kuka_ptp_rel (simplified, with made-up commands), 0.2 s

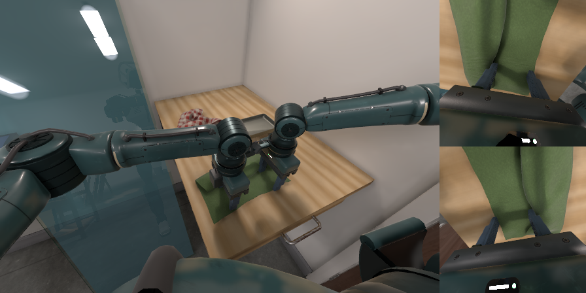R joints 110 61 -123 123 87 -70 -38, 381 -256 835, 5 0 -100, 99 15 5, 63. L joints 83 -5 -92 90 81 -89 13, 360 -115 835, 4 1 -100, -99 -14 -4, 63. Torso joints 316. Base. Head -16 42. Camera 110 -23 1251, 72 -20 -67, -27 -96 0

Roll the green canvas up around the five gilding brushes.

R: PTP_REL {A1 0.01, A2 0.17, A3 -0.05, A4 0.12, A5 -0.09, A6 -0.03, A7 0.01}
R: GRIP(67.6)
L: PTP_REL {A1 -0.08, A2 0.02, A3 0.06, A4 0.19, A5 0.11, A6 -0.05, A7 0.18}
L: GRIP(68.0)
